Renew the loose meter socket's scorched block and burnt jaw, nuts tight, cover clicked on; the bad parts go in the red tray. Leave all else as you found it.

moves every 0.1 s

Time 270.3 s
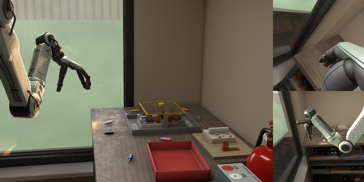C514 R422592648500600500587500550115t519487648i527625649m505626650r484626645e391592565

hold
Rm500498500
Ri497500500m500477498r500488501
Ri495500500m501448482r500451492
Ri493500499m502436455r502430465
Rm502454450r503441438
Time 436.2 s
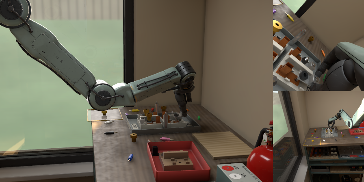C514 R553611608521596518495483598007t519538648i522574650m508554575r487552567e468576541

R500502500
R500502500
R500502500
hold
hold
hold
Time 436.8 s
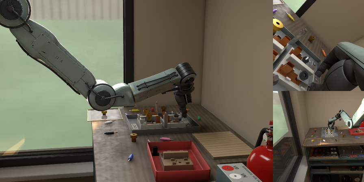C514 R553612608521596518495483598007t519538648i522574650m508554575r487552567e467576541

R501502498503504503500
R503504496506508506500
R503507496509504506500
R503507497510499505500
R502506498506498503500
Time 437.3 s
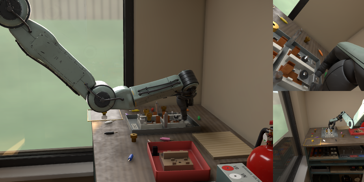C514 R554614607514595528502471596007t519538648i522574650m508554575r487552567e468576538

R501504499502501501500
R500503498500511500500
R499502495499519499500
R499501498495513499500t501512497i501490498
R500501502491501499500t502513496i501487496
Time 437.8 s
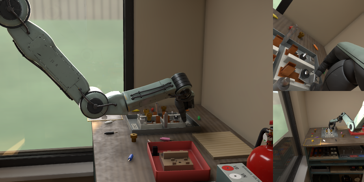C514 R554616605518595526518471594007t519539648i522575650m508554575r487552567e462582537

R500502506489489499500t503514496i502484495
R500502508489482500500t503517495i502482494
R500501506493487500500t503519494i503481494
R499500503t502522493i503479493
Ri503480493
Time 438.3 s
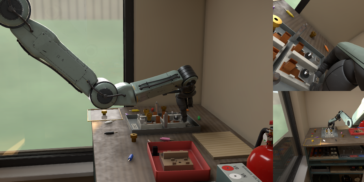C514 R554616607516598514501486599007t520538648i521573650m508554575r487552567e469574542

hold
R500500501500499500500
R500500502500496500500
R499500503500493500500
hold
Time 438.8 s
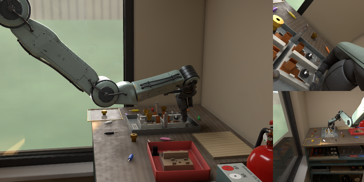C514 R554616608515598515495486599007t520538649i521573650m508554575r487552567e471572542

hold
Rt501517495i503485495
Rt500506499i501495499
Rt500499500i500501500
hold
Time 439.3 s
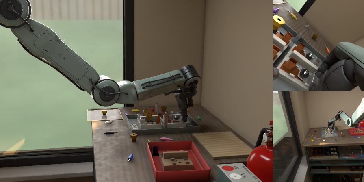C514 R554616608515598515494486599009t521536649i521572650m508554575r487552567e471572542

Rt500500499i500502500
hold
Rt500500499i500505500
Ri499506501
R499501502i499507501
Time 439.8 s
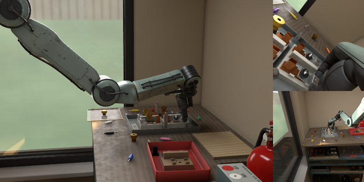C514 R554616608515598515494486599011t521533648i521572649m508554575r487552567e471572542

R503499503i499507501
R507496504i499508501
R506491503
R504487501i500500501m500499502r500499502
R502485500i500497500
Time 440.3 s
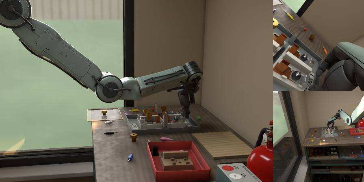C514 R557612609515598515494486599014t521534648i520580650m508554576r487551568e474569543

R500486499t499500501i500497500m500499506r500498506
R500493499i500499500r500499506
R500498500r500499507
Rm500500508r500499506
R500500500r500499505
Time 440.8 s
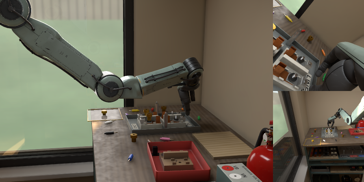C514 R557609609515598515494486599013t520534649i520578650m508553583r487549576e474568543

R500498500i500501500m500500506
R498487499t499496500i499504500
R495476496499501501500t499495500i499505500
R485476489499503502500m500500501
R476482482499506502500
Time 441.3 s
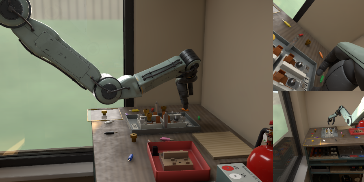C514 R552600605514598513498487599019t519529649i520583651m508553589r487549579e473570543

R468492476498508503500
R464500472498509504500
R460505469498510504500
R456505467497511505500
R453505465497511505500
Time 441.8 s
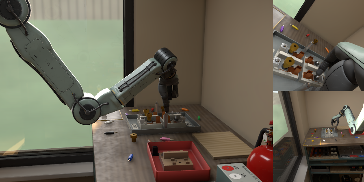C514 R531600589510599507517491598020t519529649i520583651m508553590r487549579e455587535

R453505464497511505500
R453506463497511505500
R454506464497512505500
R457506467497511505500
R461505470497509505500
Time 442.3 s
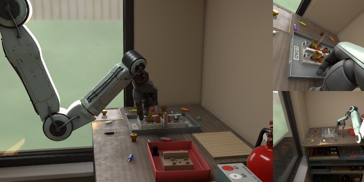C514 R508602571505600502536496593020t519529649i520583651m508553590r487549579e432598526

R470511477498507504500
R481521485498505503500
R490526491
R496526497
R499519500
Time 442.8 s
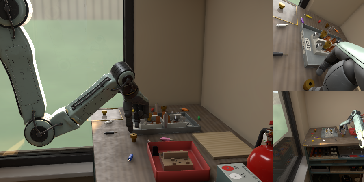C514 R498613564501600500544500590020t519529649i520583651m508553590r487549579e418602522

R500508500
hold
hold
R500501500
R500507500500501501500
R500514500
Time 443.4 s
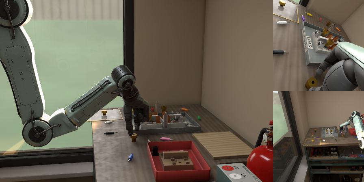C514 R498617564500600500544500590020t519529649i520583651m508553590r487549579e416602522

R500516500
R500514500
R500508500
R500503500
hold
hold
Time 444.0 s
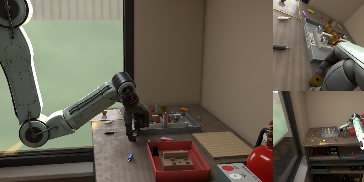C514 R498622564500600500544500590020t519529649i520583651m508553590r487549579e413602521

Rt500504500i500496500
Rt500507500i501493500
Rt500507500i501493500
Rt500506500i501493500
Rt500501499i500497499
Rt501507498i501492498m500500499r500500499
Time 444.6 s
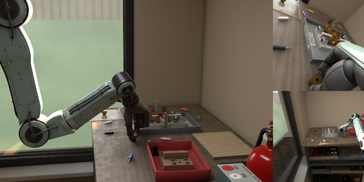C514 R498622564500600500544500590011t519535649i521577651m508553590r487549579e413602521

Rt501513496i502487496m500499496r500500496
Rt502517495i503484495
R500498500m500500496r500500496
R500491500m500500496r500500497
R500483500m500500496r500500497
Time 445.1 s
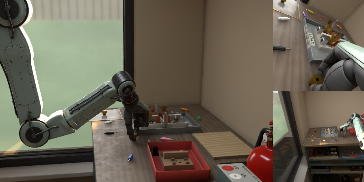C514 R498620564500600500544500590009t519536648i522575650m508552584r487549574e414602522

R500481500m500500496r500501497
R500482500
R501485500m500500496r500501497
R502489502500499500500
R507490507500496500500m500500497r500501497
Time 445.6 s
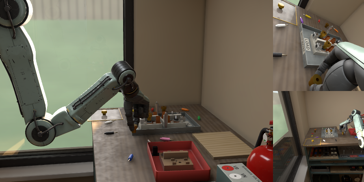C514 R498612564500600500544500590009t519536648i522575650m508552579r487550570e419601522

R515488514500492501500m500501498
R525486522500487501500
R532484529500483500500
R537482533500481500500
R538481534500480500500
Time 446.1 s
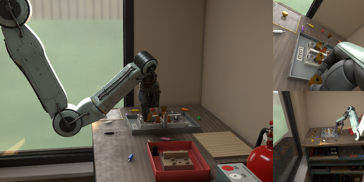C514 R513604577500600499519501598009t519536648i522575650m508553576r487551568e443594530

R537482533501480500500
R535483532501481500500
R533484529501483499500
R530485527501485499500
R528486525500486499500
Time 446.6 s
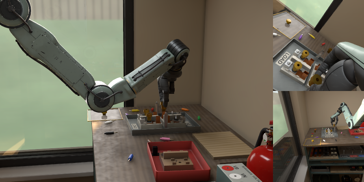C514 R532595594499600499484501599009t519536648i522575650m508553576r487551568e469575541

R526487523500486499500
R524488521501487500500
R521496518501489500500
R518508516501491499500
R512521511500494499500t503515496m500501499r499501499
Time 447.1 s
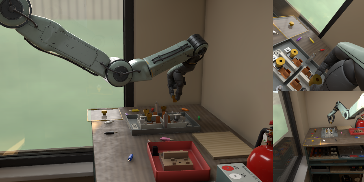C514 R544592605499600499461500592009t519536648i522575650m508553576r487551568e483554550

R505530505
R501531500
R500524499
R500514499
hold
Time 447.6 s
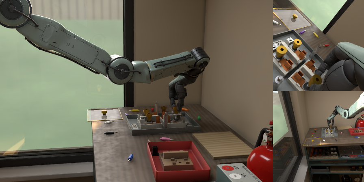C514 R545605606499600499460501591010t520536648i522575650m508554576r486552567e483554550

R500501500
hold
hold
R500501499502499500500
R501503498503499500500
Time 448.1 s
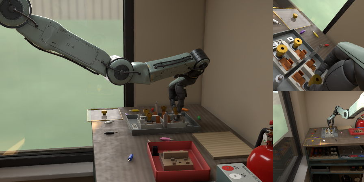C514 R546606606499600501459499591010t520536648i522575650m508554576r486552567e483555550

R501503499
R500502501
R500502502
R500503502
R500502501
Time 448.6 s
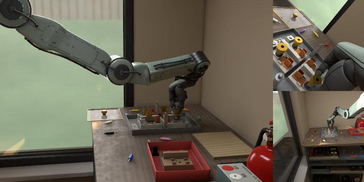C514 R546608607499600502459498591010t520536648i522575650m508554576r486552567e483554550

R500502501
R500502501
R500502500
R500501499
hold
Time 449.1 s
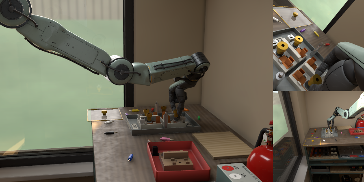C514 R546609607499600502459498591010t520536648i522575650m508554576r486552567e483554550

hold
R500502499
R500503500
R499504500
R500503500500502500500
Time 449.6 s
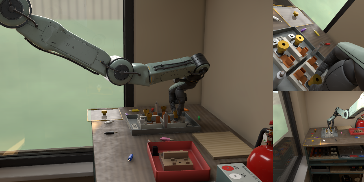C514 R546610607499600502459498591010t520536648i522575650m508554576r486552567e483555550

R500501500500510500500
R500501500500520500500
R500501500500526500500
R500501500501530500500
R500501500501532500500
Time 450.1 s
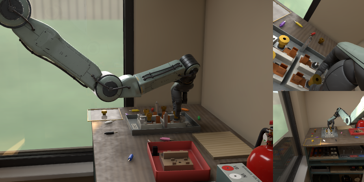C514 R546610606500600502502498600010t520536648i522575650m508554576r486552567e473569546

R500501500500533500500
R500501500500535500500
R500501500500537499500
R500501500500537499500
R500501500500536500500
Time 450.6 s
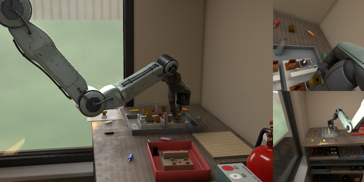C514 R546610606501600502559498581010t520536648i522575650m508554576r486552567e458583544

R500501500500536500500
R500501500500536499500
R500501500500536499500
R500501501499536500500t504516496i501485495
R500501501499537500500
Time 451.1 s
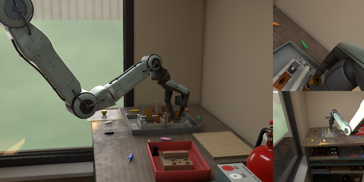C514 R545611606502600502598498519010t520536649i521575650m508554576r486552567e449586550

R500501501499537500500
R500501500499537500500
R500501501499538500500
R500501501499540500500
R500500501499534500500
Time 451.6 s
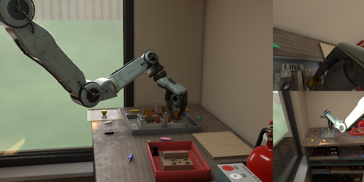C514 R545611606502600501590498455010t520535649i521575650m508554576r486552567e452579562

R500500501499518500500
hold
R501500500499501500500
hold
hold
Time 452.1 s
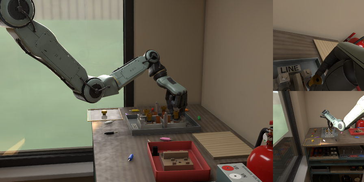C514 R545611606503600499581497441010t520535649i521575650m508554576r486552567e454576565

Rt502510498i501491498
Rt500502500i500498500
Rt500499500i500501500
hold
R500501500t501500500i500501500
Rt501500500i500501500
Rt501496500i500504500
Rt500495499i499505499m500500502r500498505
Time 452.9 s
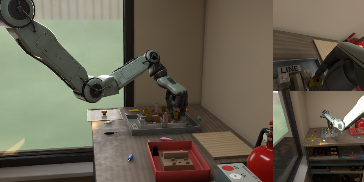C514 R545611606503600499581497441014t519533649i521577650m508554575r486552567e454575566

Rt500497500i499504500m500498509r500499506
Rm500499510r501499506
Rt500501500i500501500m500497506r501499507
R501499500501499502500m500499504
R500498503m499500503r500499505
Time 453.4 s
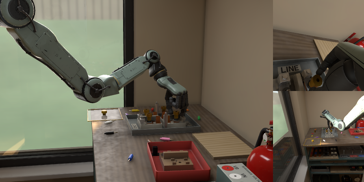C514 R545611606502600500581499442018t520530649i520582650m509551585r487549577e454575565

R498499512m499501504
R494500514
R490499502m500501502
R486500490
R482500486i500493499
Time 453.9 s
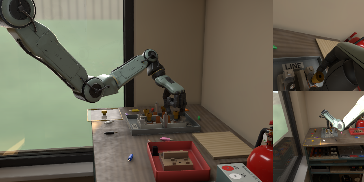C514 R543610609501600500582499442022t520530649i520589651m508552589r487549579e452576566

R486500486i500490499
R502500486i501489499
R517500487i500494499
R521501491i500501500
R520500497
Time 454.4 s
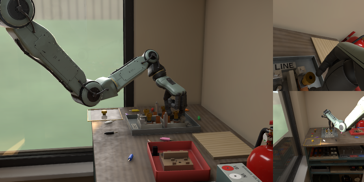C514 R544610601501600500582499442017t519529649i520579650m508553590r487549579e453578562

R516500507
R515499513t502503500
R518499514t507507500
R516500514t510512499
R501500514t509517499i499501500
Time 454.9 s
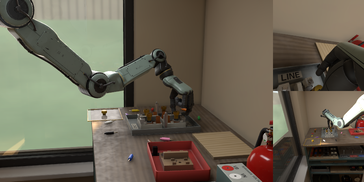C514 R552610607500600500582499442025t519523650i520581650m508553590r487549579e459570567

R485500512t504514498
R477499509t500502500
R479499502t498497500i500501500
R483500494t497495500
R485501487t498497500
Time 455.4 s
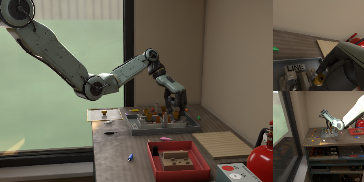C514 R544610610502600500582499442017t521532648i520585650m508553590r487549579e454575567

R482501485i500494499
R485501486i499491499
R501500487i500490499
R517500487i500495500
R523501490i500501500
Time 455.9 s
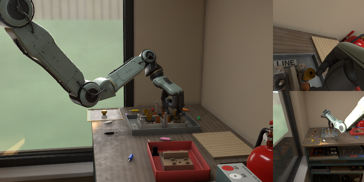C514 R542610602501600500582499442017t520530648i520580650m508553590r487549579e452579562

R521500497
R516500507
R515499513
R518500515t507506500
R516500514t510511500
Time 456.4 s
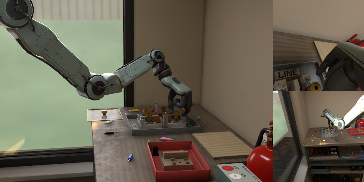C514 R550610605500600500582500443030t513518649i520582650m508553590r487549579e458572566

R501500514t510517499
R485500512t505514498
R478499509t500503499
R479499502t497497500
R483500494
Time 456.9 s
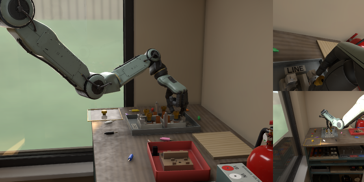C514 R545610610502600500582499442015t522533648i520583650m508553590r487549579e455573568

R485501487t498497501
R482502486
R485501487i499492499
R501500487i500491499
R517500487
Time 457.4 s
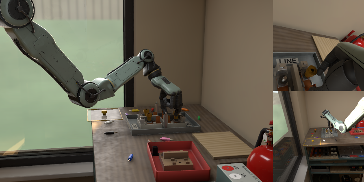C514 R539610603502600500582499442018t520530649i520582650m508553590r487549579e450580563

R523501490i500499500
R521500497i500501500
R516500507i500502500
R515499513
R518500514t507506499
